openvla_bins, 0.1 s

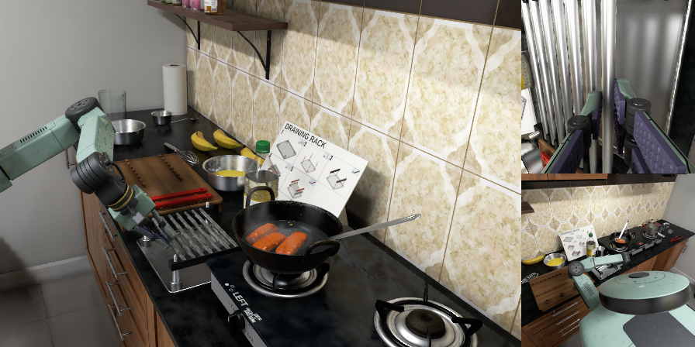R -230 152 1197, 50 62 60, -71 70 -13, 11. Base. Camera 699, 4 -92 -39

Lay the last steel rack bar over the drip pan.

128 128 128 128 128 128 13 128 128 128
